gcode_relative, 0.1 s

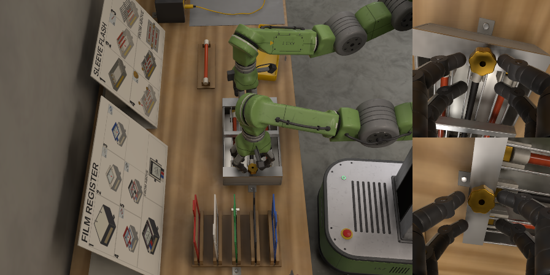R 570 -2 78, 0 0 -100, -27 96 0, 34, tips 19 -25 147, 18 25 147, -18 24 147, -18 -24 147. L 537 224 77, 0 0 -100, 97 25 0, 33, tips 18 25 147, 18 -25 147, -18 -24 146, -18 24 146. Base. Camera 540 963 1349, 9 -54 -84, -99 -9 -4

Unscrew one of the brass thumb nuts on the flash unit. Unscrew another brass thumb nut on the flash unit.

T1 G91 G1 X-0.4 Y-4.0 Z0.5 A-0.1 B-0.1 C-13.2 S33.8
T2 G91 G1 X-3.7 Y0.5 Z-0.2 A-0.1 B0.0 C-12.5 S33.6
